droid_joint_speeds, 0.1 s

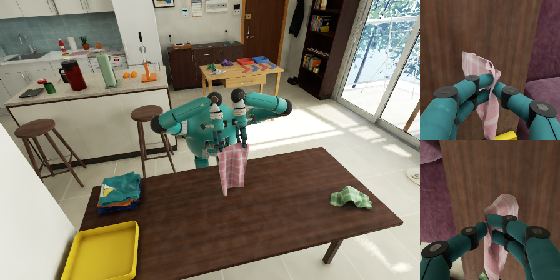R joints 152 55 -68 96 104 -106 -103, 489 -56 325, 38 0 -93, -93 -1 -38, 0, tips 0 -11 144, 12 5 145, -12 6 145. L joints 151 55 -66 97 -77 108 79, 484 61 325, 38 1 -93, 93 1 38, 0, tips 0 11 146, 12 -4 147, -12 -6 147. Torso joints 312. Base. Camera 1296 -240 959, -81 14 -58, 20 98 -5

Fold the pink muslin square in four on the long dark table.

[0.00, 0.00, 0.00, 0.00, 0.00, 0.00, 0.00, 1.00, 0.000, 0.000, 0.000, 0.000, 0.000, 0.000, 0.000, 0.000, 0.000, 0.00, 0.00, 0.00, 0.00, 0.00, 0.00, 0.00, 1.00, 0.000, 0.000, 0.000, 0.000, 0.000, 0.000, 0.000, 0.000, 0.000, 0.000, 0.000, 0.000, 0.00]
